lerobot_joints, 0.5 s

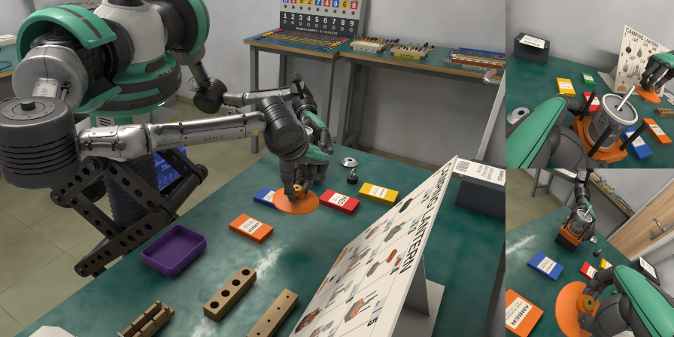R joints 91 62 -89 105 108 -55 -39, 487 -156 119, 0 1 -100, 27 96 1, 25, tips 15 28 124, 24 68 125, 6 67 125, -10 42 56, -22 41 51. L joints 7 26 -3 110 80 -66 11, 446 103 60, -23 -82 -53, -96 28 0, 70, tips 15 -5 125, 23 -90 127, 6 -90 125, -10 -43 56, -22 -42 51. Torso joints 236. Base. Camera 615 -797 561, -28 81 -52, 95 32 -1
{"right_j1.pos": 91.4, "right_j2.pos": 61.6, "right_j3.pos": -89.1, "right_j4.pos": 104.7, "right_j5.pos": 108.4, "right_j6.pos": -55.0, "right_j7.pos": -38.8, "right_grip.pos": 26, "right_thumb_x.pos": 15.0, "right_thumb_y.pos": 28.1, "right_thumb_z.pos": 123.7, "right_index_x.pos": 23.8, "right_index_y.pos": 68.2, "right_index_z.pos": 124.9, "right_middle_x.pos": 6.3, "right_middle_y.pos": 67.4, "right_middle_z.pos": 124.8, "right_ring_x.pos": -10.0, "right_ring_y.pos": 42.3, "right_ring_z.pos": 56.1, "right_little_x.pos": -21.5, "right_little_y.pos": 41.4, "right_little_z.pos": 51.0, "left_j1.pos": 6.7, "left_j2.pos": 26.1, "left_j3.pos": -2.8, "left_j4.pos": 109.5, "left_j5.pos": 79.7, "left_j6.pos": -65.6, "left_j7.pos": 11.5, "left_grip.pos": 73, "left_thumb_x.pos": 14.9, "left_thumb_y.pos": -4.8, "left_thumb_z.pos": 125.0, "left_index_x.pos": 23.0, "left_index_y.pos": -90.2, "left_index_z.pos": 126.5, "left_middle_x.pos": 5.9, "left_middle_y.pos": -90.4, "left_middle_z.pos": 124.6, "left_ring_x.pos": -9.9, "left_ring_y.pos": -43.2, "left_ring_z.pos": 55.7, "left_little_x.pos": -21.9, "left_little_y.pos": -42.1, "left_little_z.pos": 50.9, "t1.pos": 236.1, "forward.pos": 0.0, "left.pos": 0.0, "turn_left.pos": 0.0}

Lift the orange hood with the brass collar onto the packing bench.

{"right_j1.pos": 85.0, "right_j2.pos": 65.3, "right_j3.pos": -91.4, "right_j4.pos": 95.0, "right_j5.pos": 114.7, "right_j6.pos": -53.0, "right_j7.pos": -57.5, "right_grip.pos": 10, "right_thumb_x.pos": 16.8, "right_thumb_y.pos": 43.4, "right_thumb_z.pos": 119.3, "right_index_x.pos": 22.7, "right_index_y.pos": 60.6, "right_index_z.pos": 123.1, "right_middle_x.pos": 6.1, "right_middle_y.pos": 61.2, "right_middle_z.pos": 122.8, "right_ring_x.pos": -10.5, "right_ring_y.pos": 41.8, "right_ring_z.pos": 56.5, "right_little_x.pos": -21.1, "right_little_y.pos": 41.4, "right_little_z.pos": 51.0, "left_j1.pos": 6.7, "left_j2.pos": 26.1, "left_j3.pos": -2.7, "left_j4.pos": 109.7, "left_j5.pos": 79.8, "left_j6.pos": -65.7, "left_j7.pos": 11.5, "left_grip.pos": 58, "left_thumb_x.pos": 16.4, "left_thumb_y.pos": -29.9, "left_thumb_z.pos": 123.1, "left_index_x.pos": 22.5, "left_index_y.pos": -78.0, "left_index_z.pos": 126.8, "left_middle_x.pos": 5.9, "left_middle_y.pos": -78.4, "left_middle_z.pos": 123.0, "left_ring_x.pos": -10.1, "left_ring_y.pos": -42.6, "left_ring_z.pos": 56.0, "left_little_x.pos": -21.3, "left_little_y.pos": -41.3, "left_little_z.pos": 51.6, "t1.pos": 235.5, "forward.pos": 0.1, "left.pos": 0.1, "turn_left.pos": 0.0}
